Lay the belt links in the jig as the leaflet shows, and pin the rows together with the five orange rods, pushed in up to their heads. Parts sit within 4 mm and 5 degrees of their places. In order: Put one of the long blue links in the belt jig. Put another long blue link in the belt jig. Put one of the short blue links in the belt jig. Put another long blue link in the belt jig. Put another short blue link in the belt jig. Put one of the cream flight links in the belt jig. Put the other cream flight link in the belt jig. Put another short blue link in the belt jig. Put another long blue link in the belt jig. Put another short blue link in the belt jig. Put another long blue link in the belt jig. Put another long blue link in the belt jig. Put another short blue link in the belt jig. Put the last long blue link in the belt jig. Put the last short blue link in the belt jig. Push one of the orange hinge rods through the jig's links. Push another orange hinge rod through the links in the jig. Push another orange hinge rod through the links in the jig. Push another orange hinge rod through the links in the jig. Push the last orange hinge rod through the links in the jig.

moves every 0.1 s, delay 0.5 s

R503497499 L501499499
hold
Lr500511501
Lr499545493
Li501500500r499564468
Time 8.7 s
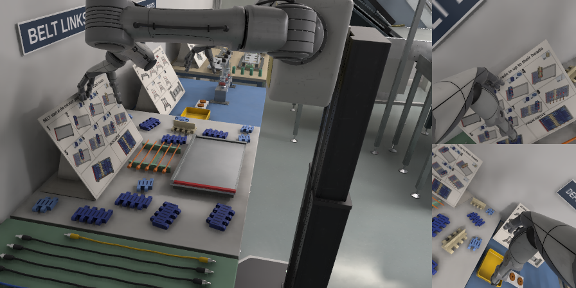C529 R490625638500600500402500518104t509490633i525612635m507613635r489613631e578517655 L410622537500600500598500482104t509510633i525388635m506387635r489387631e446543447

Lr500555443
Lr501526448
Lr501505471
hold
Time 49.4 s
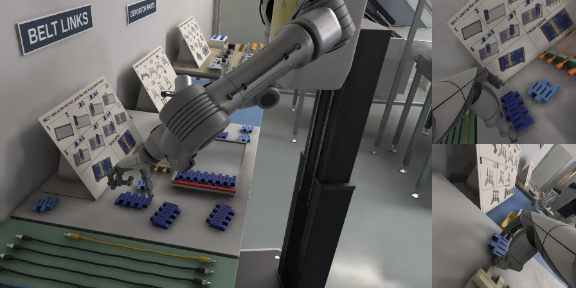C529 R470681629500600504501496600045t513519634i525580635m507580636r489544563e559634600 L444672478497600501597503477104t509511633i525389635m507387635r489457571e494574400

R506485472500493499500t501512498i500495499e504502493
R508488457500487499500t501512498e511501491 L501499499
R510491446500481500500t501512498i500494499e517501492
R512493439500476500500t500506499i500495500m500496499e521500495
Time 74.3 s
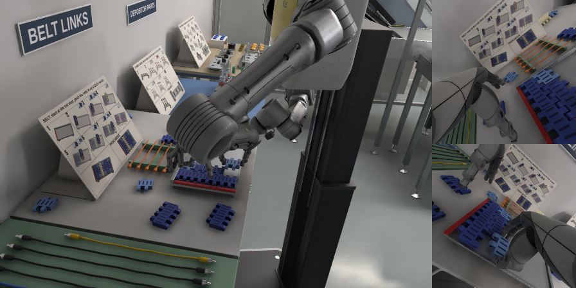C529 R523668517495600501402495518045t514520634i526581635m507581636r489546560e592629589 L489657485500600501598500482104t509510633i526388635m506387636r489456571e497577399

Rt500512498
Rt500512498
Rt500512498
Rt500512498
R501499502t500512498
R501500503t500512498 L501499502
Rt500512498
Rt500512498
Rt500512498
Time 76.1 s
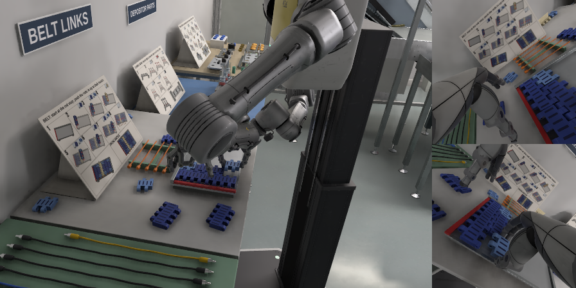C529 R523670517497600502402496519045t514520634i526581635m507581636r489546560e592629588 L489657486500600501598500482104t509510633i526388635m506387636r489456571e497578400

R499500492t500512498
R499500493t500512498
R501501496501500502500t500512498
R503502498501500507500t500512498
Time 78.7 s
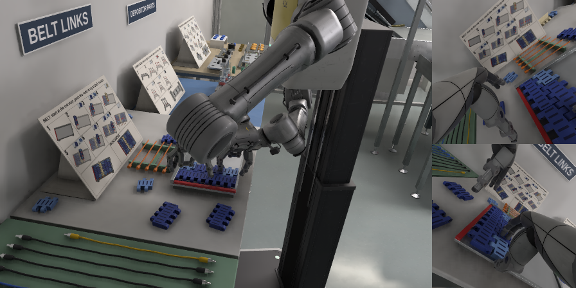C529 R522672511480598505404480519060t512512634i526588635m507589636r489545564e589631585 L489657486500600501598500482104t509510633i526388635m506387636r489456571e497578400

R497487510 L500498501500525500500e495472490
R493490521501500500500 L501499501500527500500
R489495533 L500499501500528499500
R485497544500500500500e494494539 L500498502500528499500e500475490
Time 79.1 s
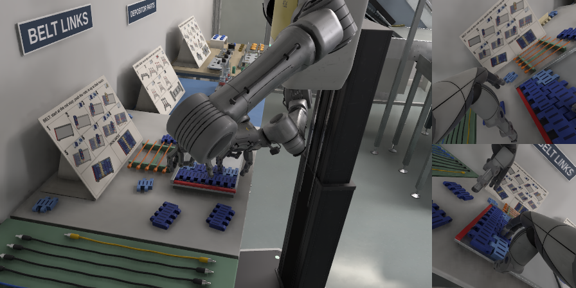C529 R522672511480598505404480519061t512512634i526588635m507589636r489544570e589631585 L489657486500600501598500481104t509510633i526388635m506387636r489456571e497578400

R481498549e490493544 L500498501500522499500e504484490
R476498548500499499500e487493542 L501499501500511500500
R471498545500499498500e483493538
R464497543500499498500e477492536
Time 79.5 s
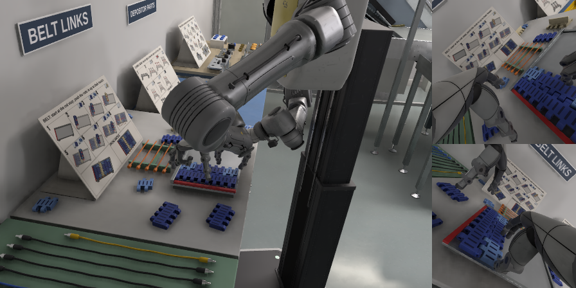C529 R520667517481598505404480519061t512512634i526588635m507589636r489544571e590630588 L489657486499600500586500449104t509510633i526388635m506387636r489456571e495569396

R457497543500499498500e471492535
R451497543500498498500e466492534
R447497542500498497500e462491532
R445496540499499497500e460489529
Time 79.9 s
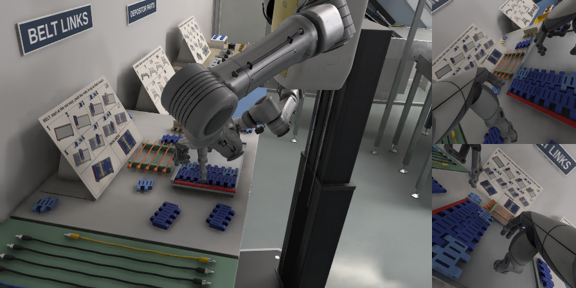C529 R510667539483598504403482518061t512512634i526589635m507589636r489544571e585627609 L489657486499600499570500429104t509510633i526388635m506387636r489456571e495562393

R445496538499499498500e458487527 L501499500
R444496537500499498500e457485525
R444497536500498498500e457484522
R443497536500498498500e458482520
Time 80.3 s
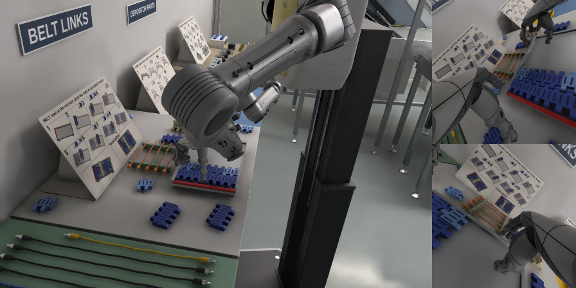C529 R492666554486599503402486516061t512512634i526589635m507589636r489544571e575624621 L489657486500600499570500429104t509510633i526388635m506387636r489456571e495562393

R443496536500499497500e458481518
R442495536500499497500e459479515
R443496535499499498500e460479512
R443497535499498498500
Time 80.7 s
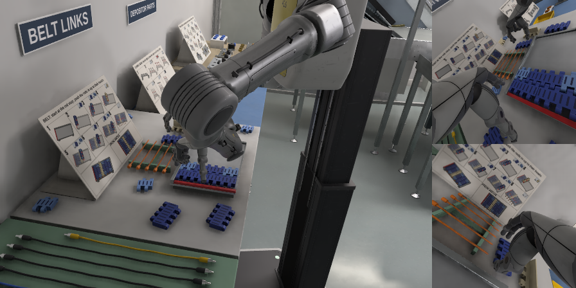C529 R469665571491600502401491514061t512512634i526589635m507589636r489544571e558619633 L489657486500600499570500429104t509510633i526388635m506387636r489456571e495562393

R444497536500498498500
R444496536500499498500
R447497533
R453499529500500500500
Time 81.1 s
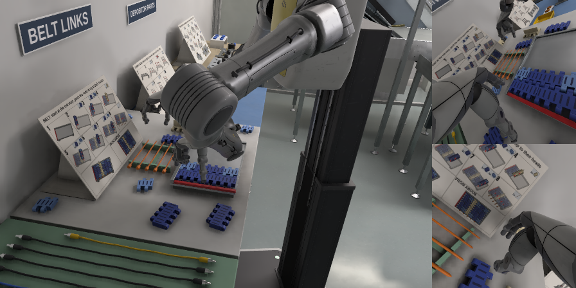C529 R441664588496600501401496511061t512512634i526589635m507589636r489544571e536608642 L489657486500600499570500429104t509510633i526388635m506387636r489456571e495562393

R464503524
R476508516
R488508508
R497505502
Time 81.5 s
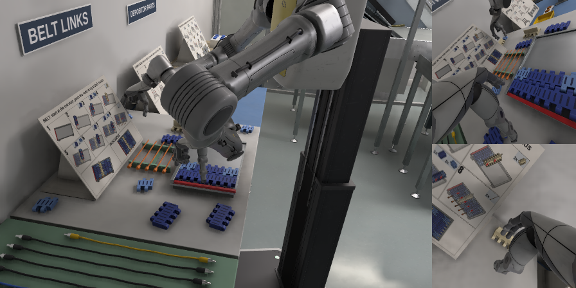C529 R420664601500600500400500510061t512512634i526589635m507589636r489544571e524602644 L489657486500600499570500429104t509510633i526388635m506387636r489456571e495562393

hold
R503500499
hold
hold
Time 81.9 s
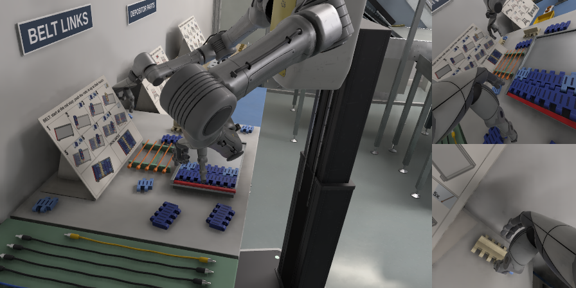C529 R406666610500600500400500509061t512512634i526589635m507589636r489544571e513598641 L489657486500600499570500429104t509510633i526388635m506387636r489456571e495562393

hold
hold
hold
hold
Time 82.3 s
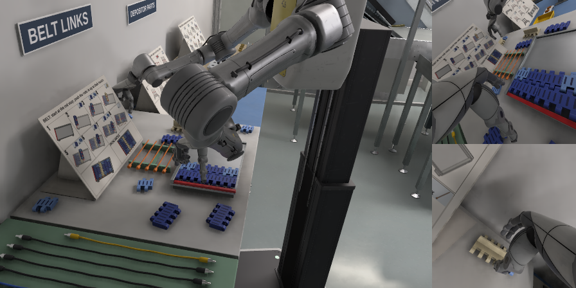C529 R406666611500600500400500509061t512512634i526589635m507589636r489544571e513599640 L489657486500600499570500429104t509510633i526388635m506387636r489456571e495562393

R501499498
hold
R501498499
hold
R501499499t500502500i500498500m500498499
R498503497500499500500t501506500i500495500m500494499
R496507495t501509500i500491500m500491500
R496510496t502511500i500489500m500489500e491502492
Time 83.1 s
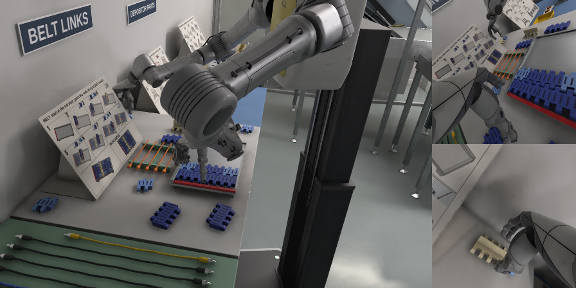C529 R406667610500600500400500509061t512512634i526589635m507589636r489544571e513599640 L489657486500600499570500429104t509510633i526388635m506387636r489456571e495562393

R497512497t502510500i500489500m500489500
R499512498500500500500t501508500i499495500m500495500
R502513499t500502500i499497500m500496500
R502510500t500502500
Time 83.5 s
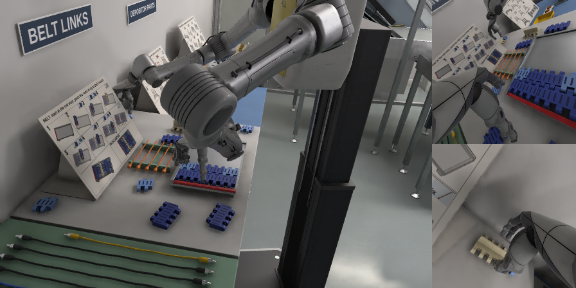C529 R405668610500600500400500509054t513515634i526585635m507586635r489544571e511600639 L489657486500600499570500429104t509510633i526388635m506387636r489456571e495562393

R501508500t499500500i500498500
Rt500505499i500496499m500497499r500500498
Rt500501500i501500500m500500501r500500501
Rt500502500i500499500m500499500r500500501
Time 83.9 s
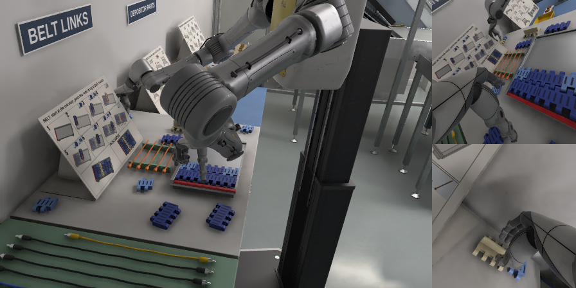C529 R404672609500600500400500509033t515526634i526574635m507575635r489544571e510601637 L489657486500600499570500429104t509510633i526388635m506387636r489456571e495562393

Rt500505500i500498500m500498500r500500499
R502499500t500500501i500499501m500498500r500499500
Rt500502500i500497500m500495500
Rt500503500i500496500r500500501
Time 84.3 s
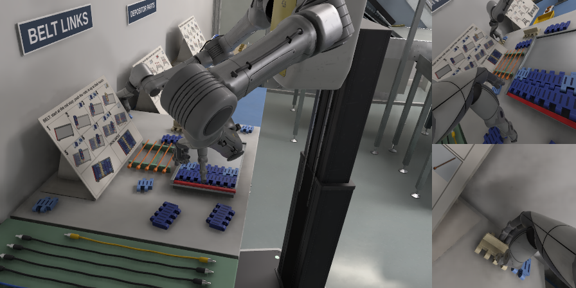C529 R404676609500600500400500509029t515527634i525572635m507573635r489544571e510602635 L489657486500600499570500429104t509510633i526388635m506387636r489456571e495562393

Rt501504500i500494500m500495500
Ri500495500m500495500
Rt500503500i500495500m500495500
Rt501504500i500494500m500495500
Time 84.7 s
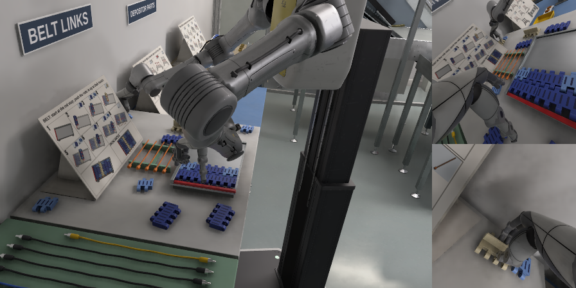C529 R404676609500600500400500509024t515531634i526571636m507571635r489543570e510602635 L489657486500600499570500429104t509510633i526388635m506387636r489456571e495562393

Ri500495500m500495500
Rt501504500i500494500m500495500
Rt501504501i500494500m500495500
Rm500495500
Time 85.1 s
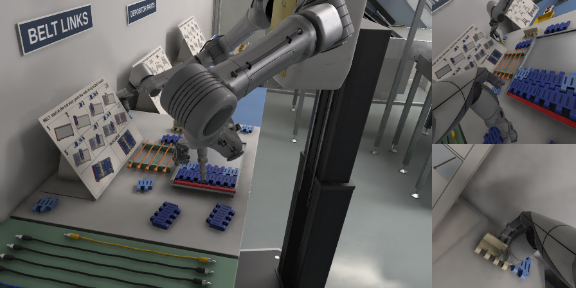C529 R404676609500600500400500509014t516534634i526565636m507564635r489544571e510602635 L489657486500600499570500429104t509510633i526388635m506387636r489456571e495562393

Rt500501499i499498499m500499499
Rt501506497i499497498m499498498r500500499
Rt501511495i498496497m499496497r500500497
Rt501512496i499495498
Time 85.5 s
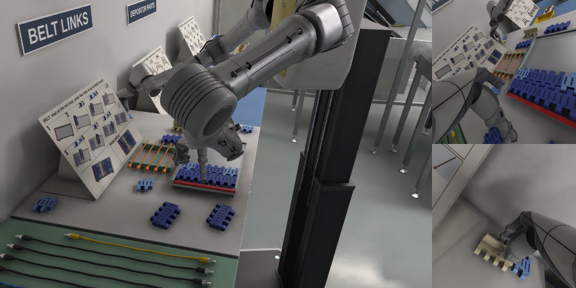C529 R404676609500600500400500509003t517539634i526558636m507558636r489544571e510602635 L489657486500600499570500429104t509510633i526388635m506387636r489456571e495562393

Rt501511497m500495498r500500497
Rt501510497i499494498r500500497
Rt500510497r500500497
Rt501510497r500500497
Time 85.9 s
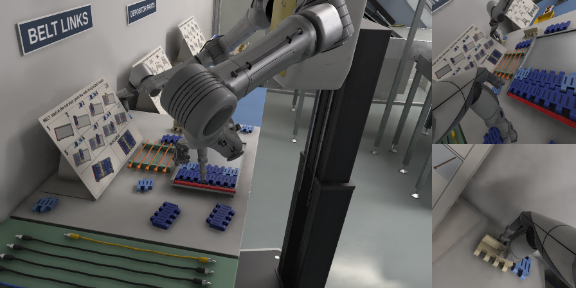C529 R404676609500600500400500509002t517539634i526557636m507557635r489544571e510602635 L489657486500600499570500429104t509510633i526388635m506387636r489456571e495562393

Rt500510497r500501497
Rt500510497r500501497
Rt500510497r500501497
Rt500511497
